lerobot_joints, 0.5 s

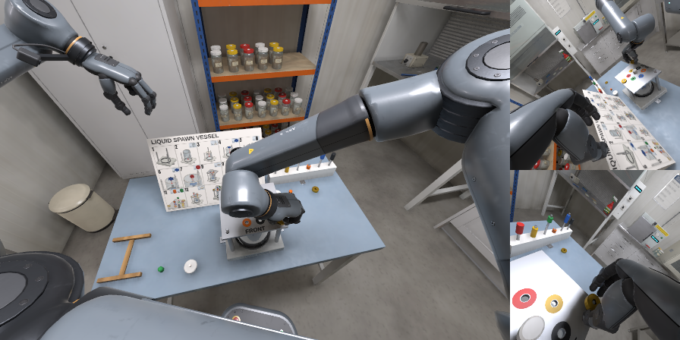R joints 111 26 -105 108 -90 94 -21, 378 -18 200, 1 -5 -100, 49 -87 5, 34, tips 17 21 123, 26 72 125, 6 72 125, -13 40 66. L joints 62 95 -58 69 -43 89 102, 523 422 411, 0 -1 -100, -33 94 0, 40, tips 16 -18 123, 26 -75 125, 6 -75 125, -13 -40 67. Torso joints 717. Base. Head 10 48. Camera 128 15 670, 66 12 -74, 18 -98 0
{"right_j1.pos": 110.8, "right_j2.pos": 26.1, "right_j3.pos": -104.5, "right_j4.pos": 108.2, "right_j5.pos": -89.8, "right_j6.pos": 93.9, "right_j7.pos": -20.8, "right_grip.pos": 36, "right_thumb_x.pos": 17.0, "right_thumb_y.pos": 21.4, "right_thumb_z.pos": 123.4, "right_index_x.pos": 25.8, "right_index_y.pos": 72.1, "right_index_z.pos": 124.8, "right_middle_x.pos": 5.6, "right_middle_y.pos": 72.4, "right_middle_z.pos": 124.5, "right_ring_x.pos": -13.1, "right_ring_y.pos": 40.4, "right_ring_z.pos": 66.3, "left_j1.pos": 62.4, "left_j2.pos": 95.2, "left_j3.pos": -57.6, "left_j4.pos": 69.3, "left_j5.pos": -43.5, "left_j6.pos": 88.7, "left_j7.pos": 101.9, "left_grip.pos": 42, "left_thumb_x.pos": 16.5, "left_thumb_y.pos": -18.4, "left_thumb_z.pos": 123.4, "left_index_x.pos": 26.1, "left_index_y.pos": -74.7, "left_index_z.pos": 124.7, "left_middle_x.pos": 5.6, "left_middle_y.pos": -74.8, "left_middle_z.pos": 124.9, "left_ring_x.pos": -13.1, "left_ring_y.pos": -40.4, "left_ring_z.pos": 66.5, "t1.pos": 717.0, "forward.pos": 0.0, "left.pos": 0.0, "turn_left.pos": 0.0, "pan.pos": 10.3, "tilt.pos": 48.0}

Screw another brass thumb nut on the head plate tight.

{"right_j1.pos": 119.2, "right_j2.pos": 42.4, "right_j3.pos": -111.1, "right_j4.pos": 133.8, "right_j5.pos": -123.4, "right_j6.pos": 65.0, "right_j7.pos": -57.4, "right_grip.pos": 36, "right_thumb_x.pos": 17.1, "right_thumb_y.pos": 21.5, "right_thumb_z.pos": 123.5, "right_index_x.pos": 25.4, "right_index_y.pos": 72.2, "right_index_z.pos": 124.7, "right_middle_x.pos": 5.6, "right_middle_y.pos": 72.7, "right_middle_z.pos": 124.6, "right_ring_x.pos": -13.2, "right_ring_y.pos": 40.7, "right_ring_z.pos": 66.7, "left_j1.pos": 62.3, "left_j2.pos": 95.2, "left_j3.pos": -57.6, "left_j4.pos": 69.4, "left_j5.pos": -43.5, "left_j6.pos": 88.6, "left_j7.pos": 101.9, "left_grip.pos": 42, "left_thumb_x.pos": 16.6, "left_thumb_y.pos": -17.6, "left_thumb_z.pos": 123.2, "left_index_x.pos": 25.9, "left_index_y.pos": -74.9, "left_index_z.pos": 124.7, "left_middle_x.pos": 5.6, "left_middle_y.pos": -74.8, "left_middle_z.pos": 124.9, "left_ring_x.pos": -13.3, "left_ring_y.pos": -40.4, "left_ring_z.pos": 66.6, "t1.pos": 717.6, "forward.pos": 0.0, "left.pos": 0.0, "turn_left.pos": 0.0, "pan.pos": 10.2, "tilt.pos": 48.1}
